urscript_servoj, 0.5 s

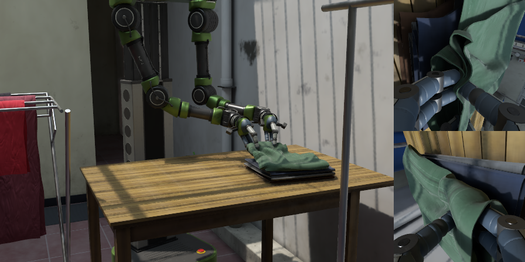R joints -53 15 63 -94 -66 -69, 572 108 900, 75 -8 -65, -62 25 -75, 0, tips 0 -8 147, 12 7 148, -12 7 148. L joints 16 -5 88 95 -45 88, 589 202 902, 62 -42 -66, 62 -25 74, 0, tips 0 6 146, 12 -8 147, -12 -9 147. Torso joints 713. Base. Camera 1918 -1272 1328, -77 61 -18, 62 78 -1
servoj([-0.9194, 0.2558, 1.1031, -1.6470, -1.1527, -1.2034]) # right
rq_move(255) # right
set_thumb([0.000, -0.008, 0.147]) # right
set_index([0.012, 0.007, 0.148]) # right
set_middle([-0.012, 0.007, 0.148]) # right
servoj([0.2744, -0.0937, 1.5422, 1.6503, -0.7795, 1.5308]) # left
rq_move(255) # left
set_thumb([0.000, 0.006, 0.146]) # left
set_index([0.012, -0.008, 0.147]) # left
set_middle([-0.012, -0.009, 0.147]) # left
set_torso([0.713])
set_base([0.000, 0.000, 0.0000])

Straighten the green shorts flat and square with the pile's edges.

servoj([-0.9447, 0.2465, 1.0680, -1.6816, -1.1876, -1.1622]) # right
set_thumb([0.000, 0.012, 0.137]) # right
set_index([0.012, -0.009, 0.140]) # right
set_middle([-0.012, -0.009, 0.140]) # right
servoj([0.2824, -0.1130, 1.5096, 1.7262, -0.7964, 1.4450]) # left
set_thumb([0.000, -0.013, 0.136]) # left
set_index([0.012, 0.007, 0.141]) # left
set_middle([-0.012, 0.006, 0.141]) # left
